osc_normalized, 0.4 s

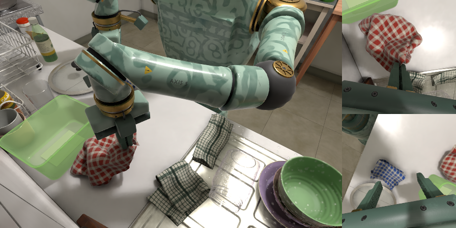R 443 -92 451, 0 0 -100, 71 70 0, 80. L 610 95 416, 1 0 -100, -92 40 -1, 3. Base. Camera 770 325 810, -55 -37 -75, -58 82 2

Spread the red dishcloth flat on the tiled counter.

[0.000, 0.000, 0.000, 0.000, 0.000, 0.000, -0.46, -0.220, 0.009, 0.318, -0.007, -0.003, 0.338, 0.91, 0.000, 0.000, 0.000]
